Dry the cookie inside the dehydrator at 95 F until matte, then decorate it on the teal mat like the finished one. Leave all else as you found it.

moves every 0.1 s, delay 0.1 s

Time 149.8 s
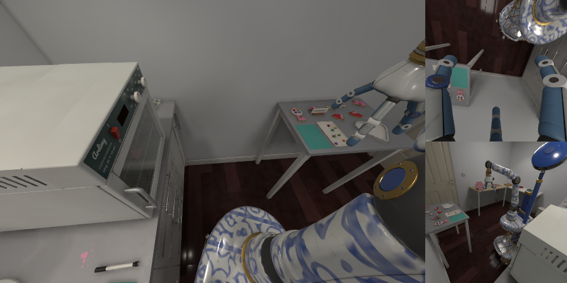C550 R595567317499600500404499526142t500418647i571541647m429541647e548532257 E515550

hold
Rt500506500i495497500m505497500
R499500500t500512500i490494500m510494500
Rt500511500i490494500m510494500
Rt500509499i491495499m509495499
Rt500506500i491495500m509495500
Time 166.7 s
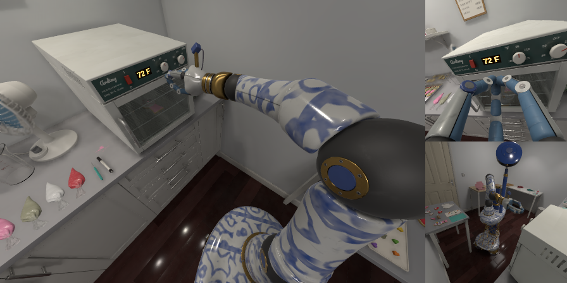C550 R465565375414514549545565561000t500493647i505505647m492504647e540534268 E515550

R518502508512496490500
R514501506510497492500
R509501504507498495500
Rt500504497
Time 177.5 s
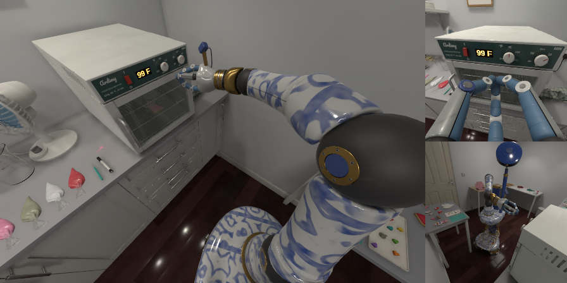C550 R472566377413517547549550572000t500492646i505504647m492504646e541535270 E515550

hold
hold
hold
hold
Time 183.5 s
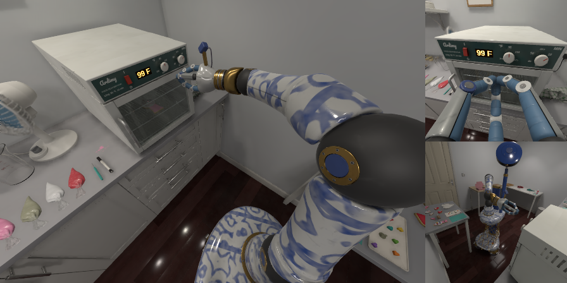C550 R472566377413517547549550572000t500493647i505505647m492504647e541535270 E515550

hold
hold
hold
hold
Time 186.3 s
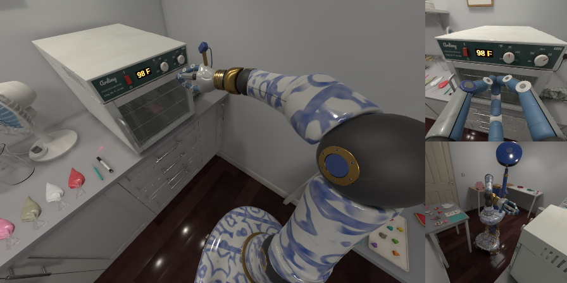C550 R472566377413517547549550572000t500493647i506505647m493504647e541535270 E515550

Rt500504498
hold
hold
hold
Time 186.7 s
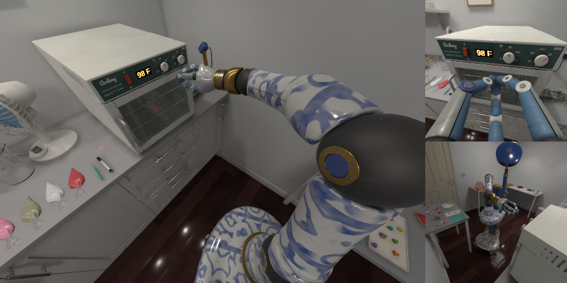C550 R472566377413517547549550572000t500493647i506505647m493504647e541535270 E515550

hold
hold
hold
hold
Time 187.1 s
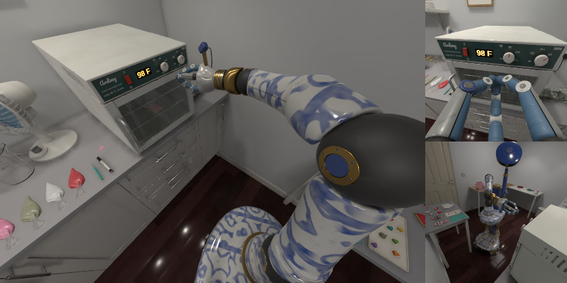C550 R472566377413517547549550572000t500493647i506505647m493504647e541535270 E515550

hold
hold
hold
hold
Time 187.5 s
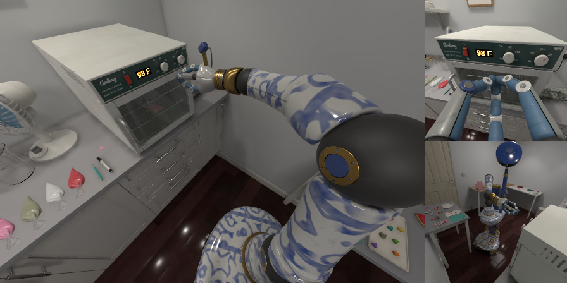C550 R472566377413517547549550572000t500493647i506505647m493504647e541535270 E515550

hold
hold
Rt500505498
hold
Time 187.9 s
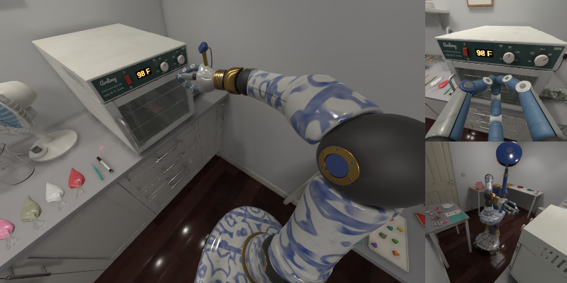C550 R472566377413517547549550572000t500493647i506505647m493504647e541535270 E515550

hold
hold
hold
hold
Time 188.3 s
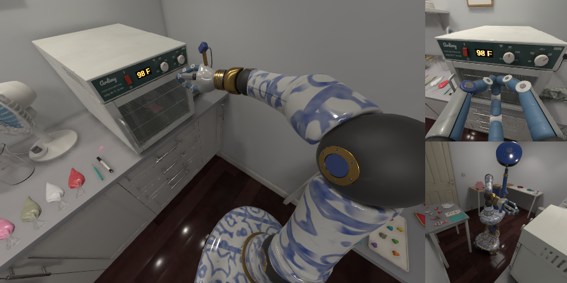C550 R472566377413517547549550572000t500493647i506505647m493504647e541535270 E515550

hold
hold
hold
hold
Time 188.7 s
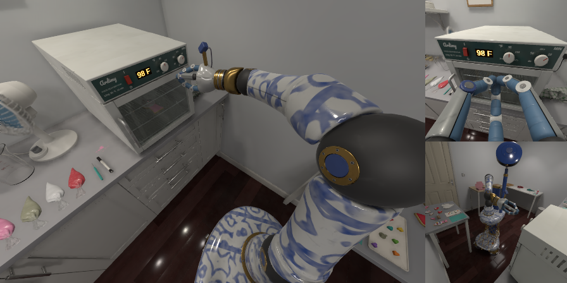C550 R472566377413517547549550572000t500493647i506505647m493504647e541535270 E515550

hold
hold
hold
hold
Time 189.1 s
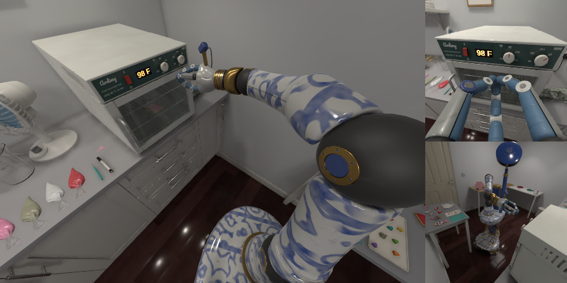C550 R472566377413517547549550572000t500493647i506505647m493504647e541535270 E515550

hold
hold
hold
hold
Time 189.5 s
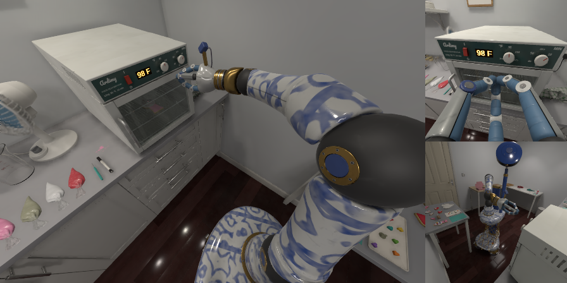C550 R472566377413517547549550572000t500493647i506505647m493504647e541535270 E515550

Rm505497497
hold
Ri496498498
hold
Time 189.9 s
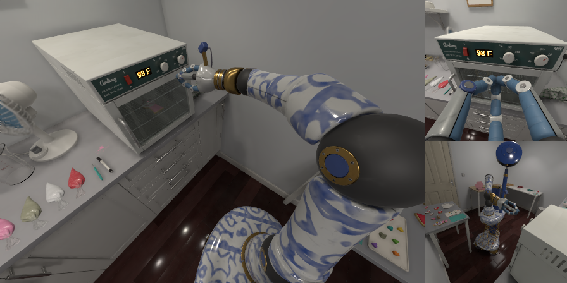C550 R472566377413517547549550572000t500493647i506505647m493504647e541535270 E515550

hold
hold
hold
hold
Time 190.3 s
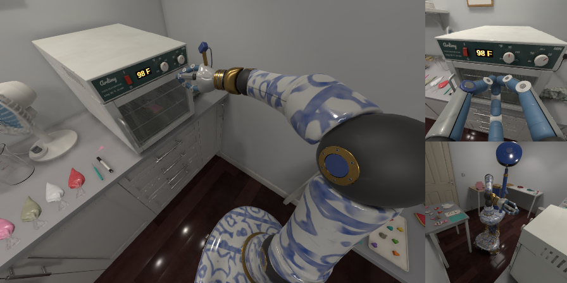C550 R472566377413517547549550572000t500493647i506505647m493504647e541535270 E515550

Rt500504498
hold
hold
hold
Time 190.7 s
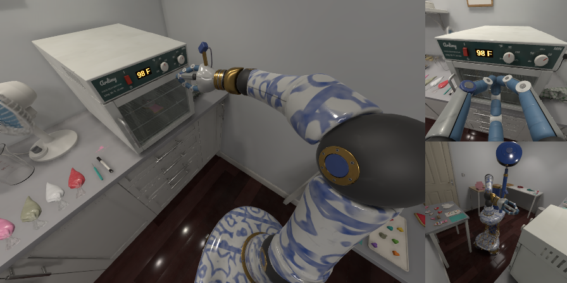C550 R472566377413517547549550572000t500493647i506505647m493504647e542535270 E515550

hold
hold
hold
hold
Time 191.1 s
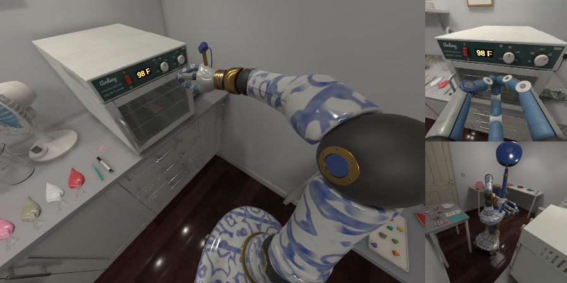C550 R472566377413517547549550572000t500493647i506505647m493504647e541535270 E515550

hold
hold
hold
hold
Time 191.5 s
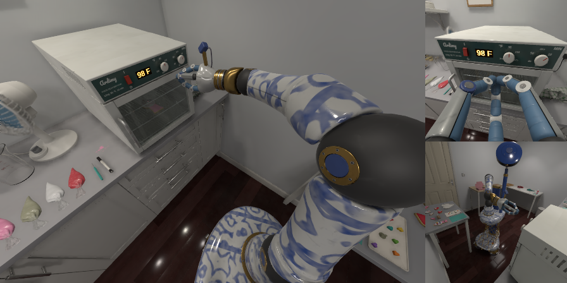C550 R472566377413517547549550572000t500493647i506505647m493504647e542535270 E515550

hold
hold
hold
hold
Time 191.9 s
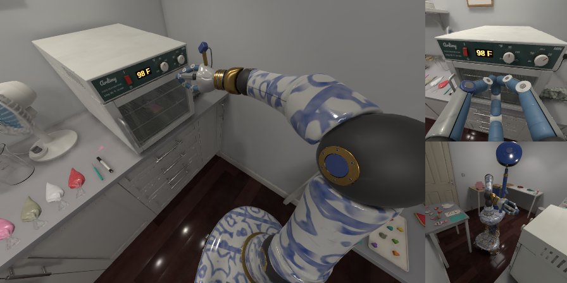C550 R472566377413517547549550572000t500493647i506505647m493504647e541535270 E515550

hold
hold
hold
hold
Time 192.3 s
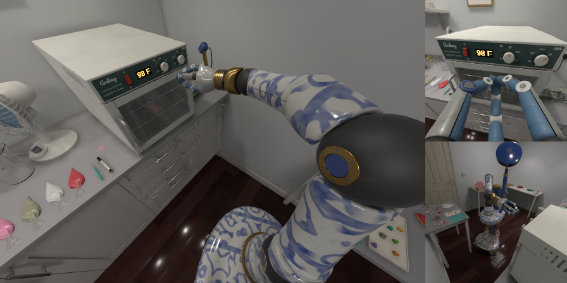C550 R472566377413517547549550572000t500493647i506505647m493504647e541535270 E515550

hold
hold
hold
hold
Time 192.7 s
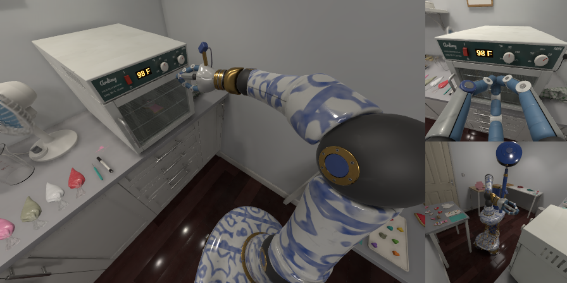C550 R472566377413517547549550572000t500493647i506505647m493504647e541535270 E515550

hold
hold
hold
hold
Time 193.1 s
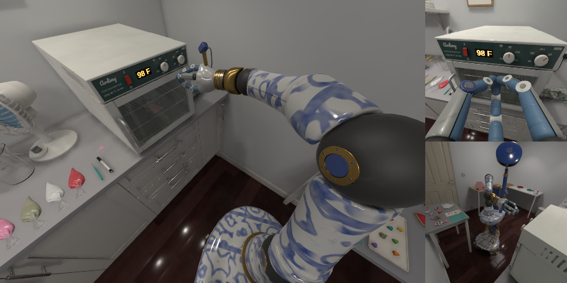C550 R472566377413517547549550572000t500493647i506505647m493504647e541535270 E515550

hold
hold
hold
hold
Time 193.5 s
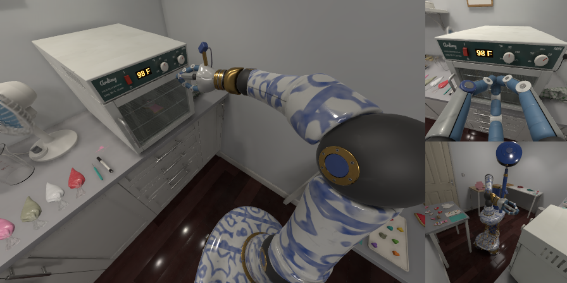C550 R472566377413517547549550572000t500493647i506505647m493504647e541535270 E515550

hold
hold
hold
hold
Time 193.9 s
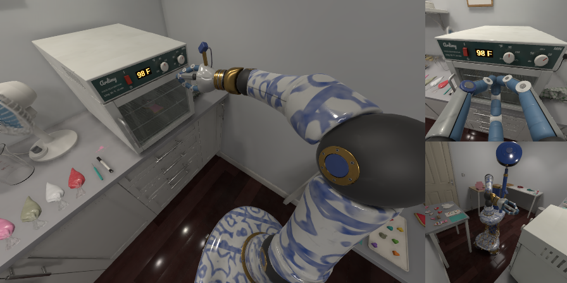C550 R472566377413517547549550572000t500493647i506505647m493504647e541535270 E515550

hold
hold
hold
hold
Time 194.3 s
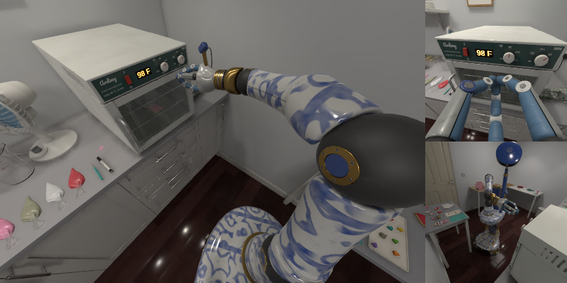C550 R472566377413517547549550572000t500493647i506505647m493504647e541535270 E515550

hold
hold
hold
hold
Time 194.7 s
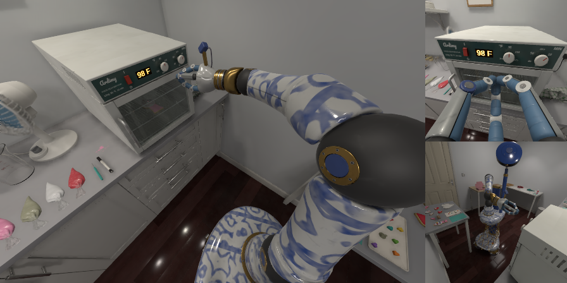C550 R472566377413517547549550572000t500493647i506505647m493504647e541535270 E515550

hold
hold
hold
hold
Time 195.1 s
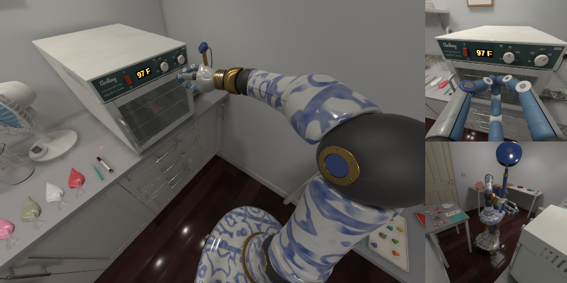C550 R472566377413517547549550572000t500493647i506505647m493504647e541535270 E515550

hold
hold
hold
hold
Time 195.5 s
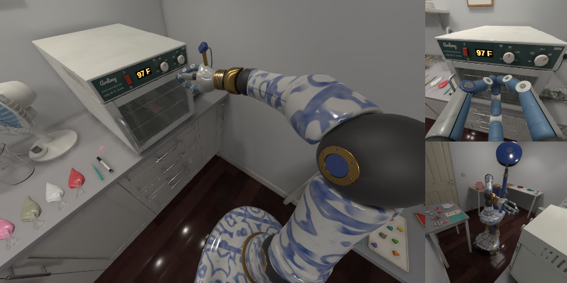C550 R472566377413517547549550572000t500493647i506505647m493504647e541535270 E515550

hold
hold
hold
hold
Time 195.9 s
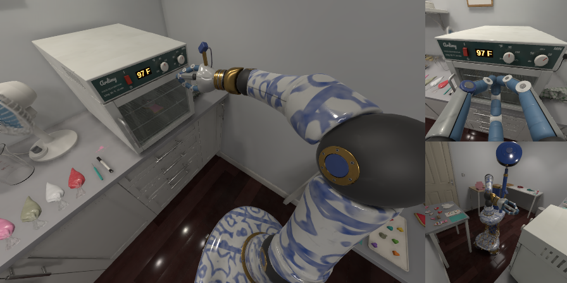C550 R472566377413517547549550572000t500493647i506505647m493504647e541535270 E515550

hold
hold
hold
hold
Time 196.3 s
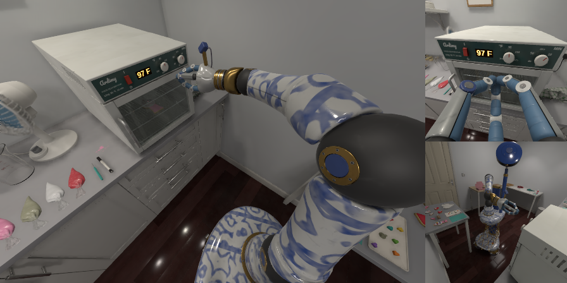C550 R472566377413517547549550572000t500493647i506505647m493504647e542535270 E515550

hold
hold
hold
hold
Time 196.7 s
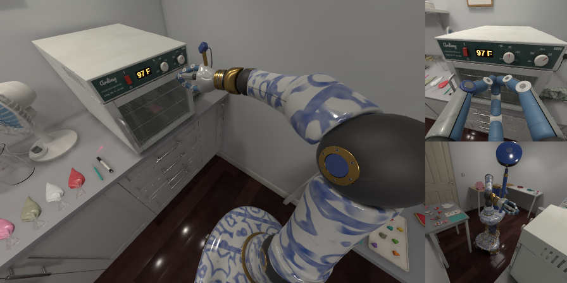C550 R472566377413517547549550572000t500493647i506505647m493504647e541535270 E515550

hold
hold
hold
hold
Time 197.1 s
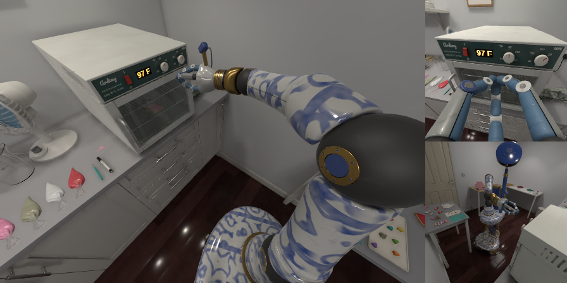C550 R472566377413517547549550572000t500493647i506505647m493504647e542535270 E515550

hold
hold
hold
hold
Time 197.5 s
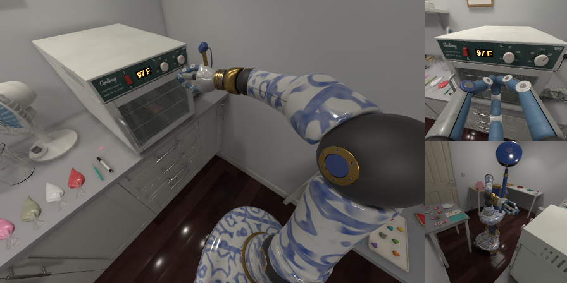C550 R472566377413517547549550572000t500493647i506505647m493504647e541535270 E515550

hold
hold
hold
hold
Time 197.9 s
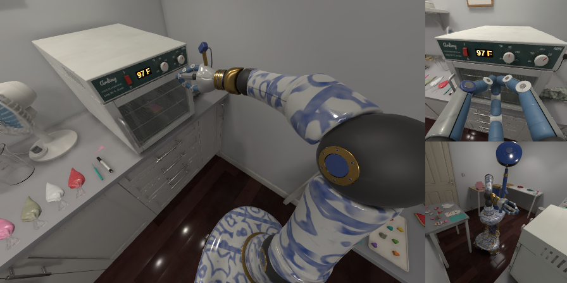C550 R472566377413517547549550572000t500493647i506505647m493504647e541535270 E515550

hold
hold
hold
hold
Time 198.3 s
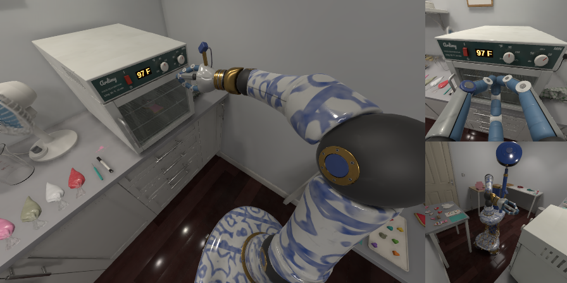C550 R472566377413517547549550572000t500493647i506505647m493504647e541535270 E515550

hold
hold
hold
hold
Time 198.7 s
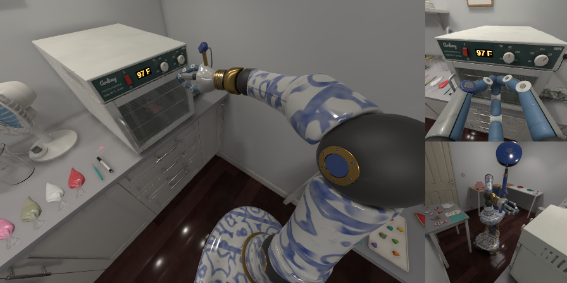C550 R472566377413517547549550572000t500493647i506505647m493504647e541535270 E515550

hold
hold
hold
hold
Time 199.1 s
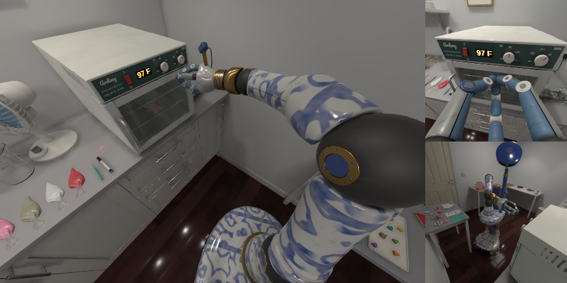C550 R472566377413517547549550572000t500493647i506505647m493504647e541535270 E515550

hold
hold
hold
hold
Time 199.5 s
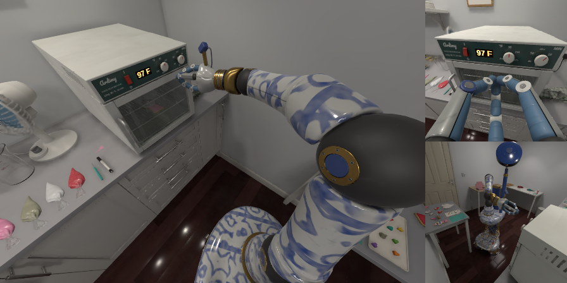C550 R472566377413517547549550572000t500493647i506505647m493504647e541535270 E515550

hold
hold
hold
hold
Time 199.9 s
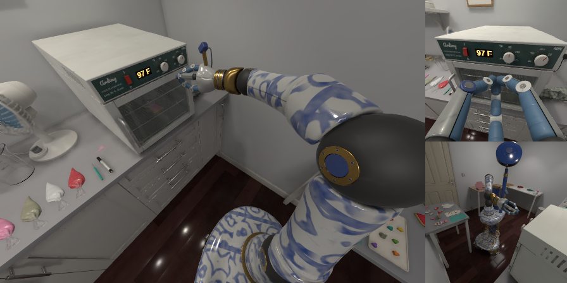C550 R472566377413517547549550572000t500493647i506505647m493504647e541535270 E515550

hold
hold
hold
hold
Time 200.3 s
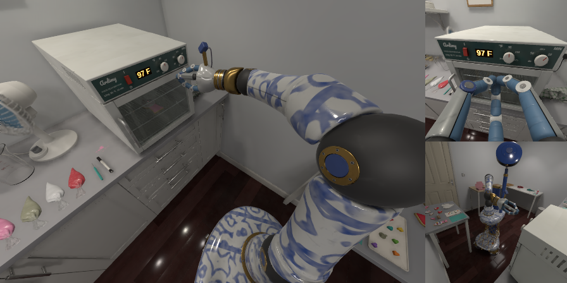C550 R472566377413517547549550572000t500493647i506505647m493504647e541535270 E515550

hold
Rm504498498
hold
hold
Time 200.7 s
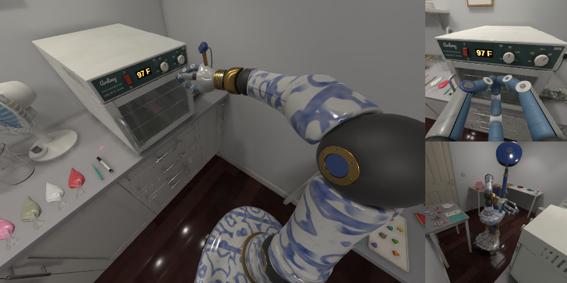C550 R472566377413517547549550572000t500493647i506505647m493504647e541535270 E515550

hold
hold
hold
hold
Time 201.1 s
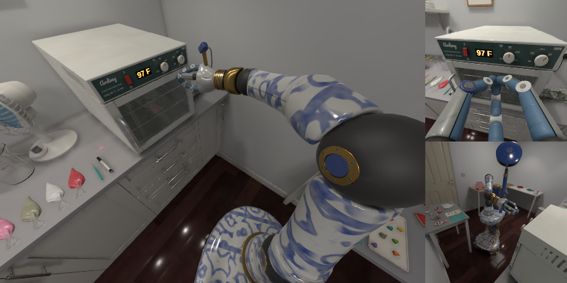C550 R472566377413517547549550572000t500493647i506505647m493504647e541535270 E515550

hold
hold
hold
hold
